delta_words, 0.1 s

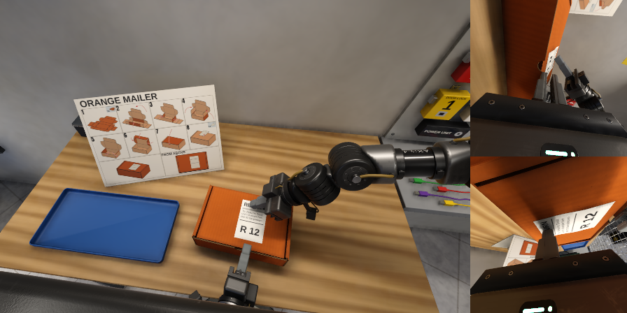R 57 601 287, -61 78 14, -22 0 -97, 0. L 28 601 158, 27 24 93, 5 -97 24, 9. Base. Head 7 53. Camera 697, 0 79 61, 100 0 0

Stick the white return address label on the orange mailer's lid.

R down 5 tipaway 0 L left 4 down 25 near 14 tipaway 0 close 9 B500500500
